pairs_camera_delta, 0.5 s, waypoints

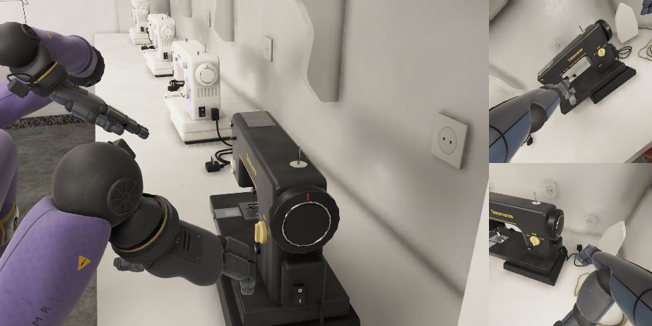R -69 129 554, -25 61 75, 97 17 19, 83, tips 17 -31 90, 26 113 92, 7 113 92. L -265 -29 839, 0 92 39, -96 11 -26, 27, tips 52 -88 63, 26 -131 84, 7 -131 84. Camera 585, -1 -92 -39

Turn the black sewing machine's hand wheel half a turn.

R: position x=+101 y=-14 z=+31 rotation rx=+25.2 ry=+5.0 rz=+22.0 thumb thumb_x=+0 thumb_y=-1 thumb_z=+0 middle middle_x=+0 middle_y=+0 middle_z=+0 | L: position x=+0 y=+0 z=+0 grip=+1 thumb thumb_x=-1 thumb_y=+0 thumb_z=+0 index index_x=+0 index_y=+0 index_z=+0 middle middle_x=+0 middle_y=+0 middle_z=+0
